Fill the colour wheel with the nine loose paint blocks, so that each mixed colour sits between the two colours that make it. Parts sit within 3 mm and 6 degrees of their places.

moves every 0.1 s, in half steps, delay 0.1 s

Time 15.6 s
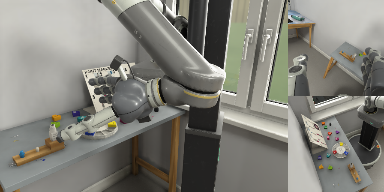C518 R462548376411533533525474593152t500408676i530590678m500590678r470590678e465461400

hold
Ri500503499r500503499
Ri500513494r500513494
Ri500520490r500520490
Ri500528482r500528482
Ri500522485r500522485
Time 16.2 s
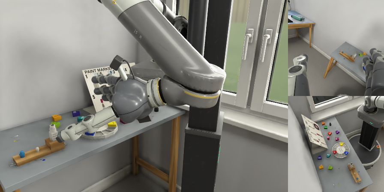C518 R462548376411533533525474593152t500408676i530605672m500590678r470605672e465461400

Ri500515489r500515489
Ri500508494r500508494
hold
Rt500501500m500499500
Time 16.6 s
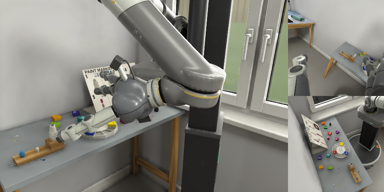C518 R462548376411533533525474593152t500407676i530624657m500590678r470624657e465461400

R486500508510500494500t500509500m500491500
R462502522526498487500t500512500m500488500e486486524
R439504538542496480500t500511500m500489500e485472538
R427508550553496473500t500509499m500490499e482468547
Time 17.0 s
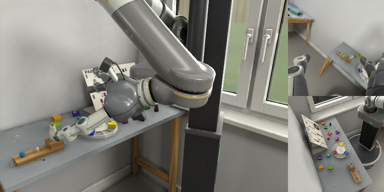C518 R457548379413534536522460589140t500417677i530624658m500580679r470624658e463459403

R422510559557496466500t500508499m500489499e472474556
R420512567557496461500t500507500m500489500
R422514575555494458500t500507500m500488500
R427514578554492455500t500507500m500488500
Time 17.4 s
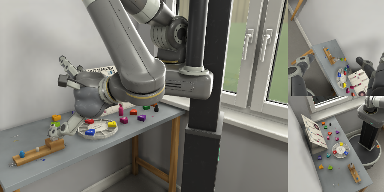C518 R437551396423538551498419559116t500426676i530624658m500566678r470624658e456453418

R434514582551492451500t500508500m500488500
R438516587548492449500t500508500m500488500e471486574
R444518592544490447500t500508500m500488500e475488576
R448518597543490446500t500509500m500488500e480486574
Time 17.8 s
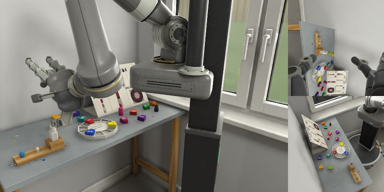C518 R423555415435545562461411523094t500434676i530624658m500551678r470624658e450449434

R456518599540490442500t500509500m500488500
R464520599535488439500t500510500m500495500
R469522602529486438500t500510500m500495500
R476522606526486439500t500510500
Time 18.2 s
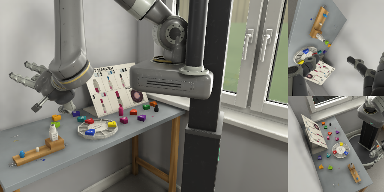C518 R415560438451553570424436495074t500444676i530624658m500542678r470624658e448446450

R486522608523484437500t500511500e501488579
R493522607517482434500t500511500e505488584
R500522608512482435500t500503499i500500499m500493499r500500499e513486581
R505524607508480435500t500509498i500497502m500482496r500497502e518486577
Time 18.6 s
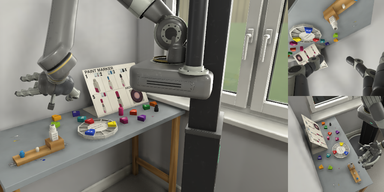C518 R413566462470562573404482477060t500455676i530623658m500539678r470623658e449443467

R513524605503478435500t500503499i500501499m500497499r500501499e522486578
R522524605499476435500t500503500i500505496m500505501r500505496e525486577
R529526605493474436500i500505496m500511502r500508492e531486578
R538526603489472438500i500505496r500505496e536488578
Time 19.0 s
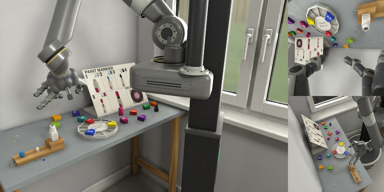C518 R418572485491572569414529459055t500458675i530623659m500537678r470623659e454440484

R545526598483470442500e541488577
R552528595477468443500e545490577
R556528590473466447500i500502498e551492576
R560528583468464451500e556494574
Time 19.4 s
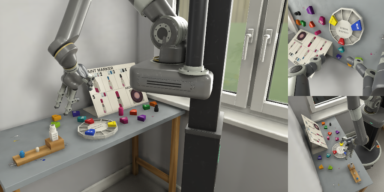C518 R430578506509582557446552434057t500458676i530623659m500539678r470625657e464438501

R567528576465462457500e560496572
R568530570462462462500
R570532563460460470500
R571532557460460477500
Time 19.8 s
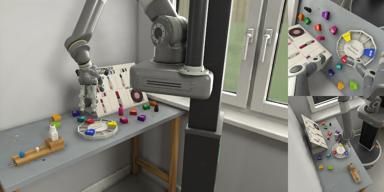C518 R445586521521591536485540410057t500458676i530623659m500539678r470625657e478438516

R572534551459458483500
R571538546458456489500e584516570
R571540541458456497500e593522567
R567540536463458504500e591524558
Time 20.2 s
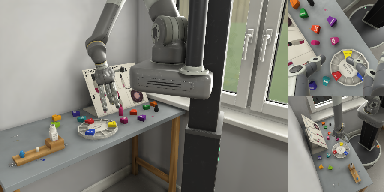C518 R459593530522596516515513402057t500458676i530623659m500539678r470625657e490440527

R559538530469460510500e585526549
R547536523477466512500e573526542
R537532519484474512500e560524532
R524520511492484507500
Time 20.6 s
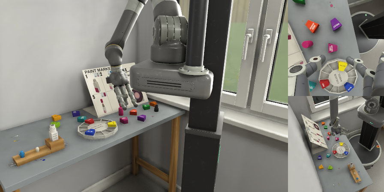C518 R472602536512599499544494410057t500458676i530623659m500539678r470625657e512447540

hold
hold
hold
hold
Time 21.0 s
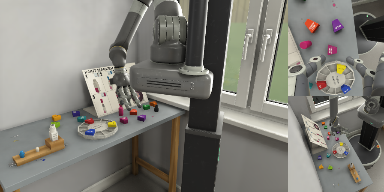C518 R473603537511599498546493412057t500458676i530623659m500539678r470625657e513448541

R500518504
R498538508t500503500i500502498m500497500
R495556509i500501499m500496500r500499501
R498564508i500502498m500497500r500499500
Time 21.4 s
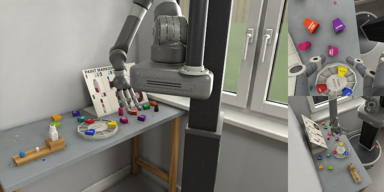C518 R473611538511599498546493412054t500460676i530622659m500538678r470625657e510454545

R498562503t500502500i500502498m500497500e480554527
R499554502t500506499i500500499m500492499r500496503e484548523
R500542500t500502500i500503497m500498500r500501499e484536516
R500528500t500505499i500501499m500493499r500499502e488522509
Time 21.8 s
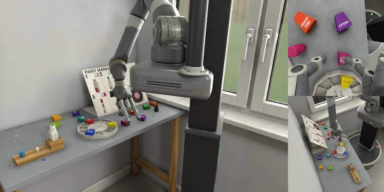C518 R473622539511599498546493412047t500463675i530620661m500533677r470622658e506463549

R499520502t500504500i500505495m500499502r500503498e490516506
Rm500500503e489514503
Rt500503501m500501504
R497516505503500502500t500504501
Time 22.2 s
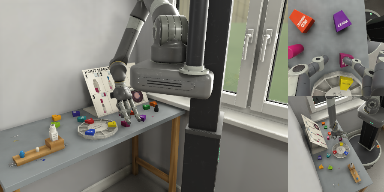C518 R473623538512599496546491412040t500467675i530619662m500530674r470624658e506465550

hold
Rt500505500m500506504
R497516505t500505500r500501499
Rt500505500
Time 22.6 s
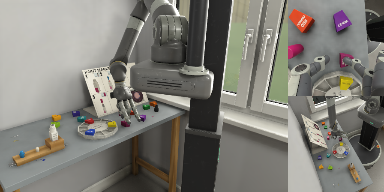C518 R473623538512599496547490412037t500471676i530619662m500531674r470624658e506465550

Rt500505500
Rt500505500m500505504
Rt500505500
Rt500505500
